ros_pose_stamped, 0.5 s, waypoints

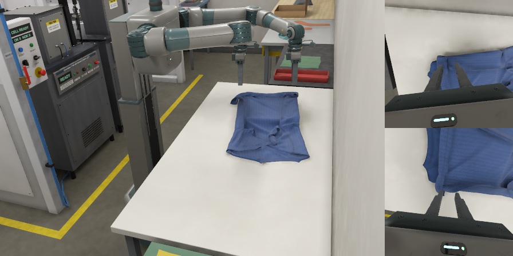R 429 181 962, 1 -9 -100, 16 -98 9, 39. L 711 228 962, 5 -8 -100, 16 -98 9, 39. Base. Camera 807 -1582 1687, -32 82 -49, 94 32 -7
right_pose: {position: {x: 0.4288, y: 0.1809, z: 0.9619}, orientation: {x: 0.996, y: 0.083, z: 0.004, w: 0.045}}
right_gripper: {position: 0.0386}
left_pose: {position: {x: 0.7105, y: 0.2280, z: 0.9617}, orientation: {x: 0.995, y: 0.083, z: 0.023, w: 0.043}}
left_gripper: {position: 0.0391}
base: {forward: 0.0000, left: 0.0000, turn_left: 0.000}

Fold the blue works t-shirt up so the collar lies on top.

right_pose: {position: {x: 0.4286, y: 0.1804, z: 0.9623}, orientation: {x: 0.996, y: 0.083, z: 0.004, w: 0.044}}
left_pose: {position: {x: 0.7102, y: 0.2276, z: 0.9622}, orientation: {x: 0.995, y: 0.083, z: 0.023, w: 0.041}}
base: {forward: 0.0064, left: -0.1132, turn_left: -0.003}
